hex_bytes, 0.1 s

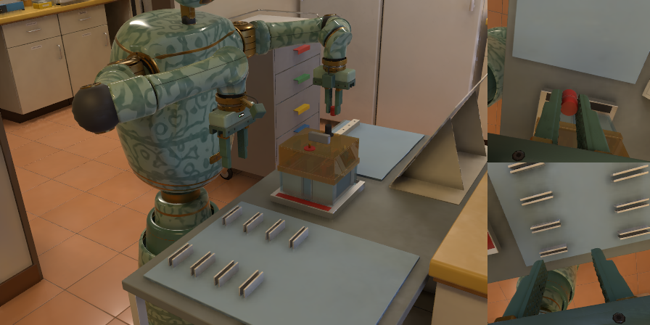R -44 506 1085, 0 100 0, -58 -1 -81, 51. L 236 537 1454, 0 100 0, 82 0 -58, 17. Base. Camera 725, -2 43 90, 100 5 0

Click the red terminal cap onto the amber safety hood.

8008008008008008008A16D983E79E800800800FFF800800800
